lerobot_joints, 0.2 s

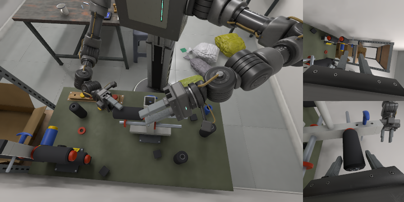R joints 35 10 -32 84 -42 9 115, 598 70 299, 28 95 10, -16 -5 99, 71. L joints 107 60 -99 107 -19 5 -4, 646 223 511, 63 -71 -30, 3 -36 93, 32. Torso joints 836. Base. Camera 771 290 884, -42 -17 -89, -38 92 0
{"right_j1.pos": 35.4, "right_j2.pos": 9.8, "right_j3.pos": -31.7, "right_j4.pos": 84.0, "right_j5.pos": -42.1, "right_j6.pos": 9.1, "right_j7.pos": 114.8, "right_grip.pos": 65, "left_j1.pos": 106.5, "left_j2.pos": 59.6, "left_j3.pos": -98.9, "left_j4.pos": 107.0, "left_j5.pos": -19.5, "left_j6.pos": 4.6, "left_j7.pos": -3.9, "left_grip.pos": 29, "t1.pos": 836.4, "forward.pos": 0.0, "left.pos": 0.0, "turn_left.pos": 0.0}

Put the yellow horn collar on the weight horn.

{"right_j1.pos": 33.6, "right_j2.pos": 14.1, "right_j3.pos": -30.2, "right_j4.pos": 88.3, "right_j5.pos": -43.7, "right_j6.pos": 9.0, "right_j7.pos": 115.8, "right_grip.pos": 65, "left_j1.pos": 106.5, "left_j2.pos": 59.6, "left_j3.pos": -98.9, "left_j4.pos": 107.1, "left_j5.pos": -19.5, "left_j6.pos": 4.6, "left_j7.pos": -3.9, "left_grip.pos": 29, "t1.pos": 836.4, "forward.pos": 0.0, "left.pos": 0.0, "turn_left.pos": 0.0}
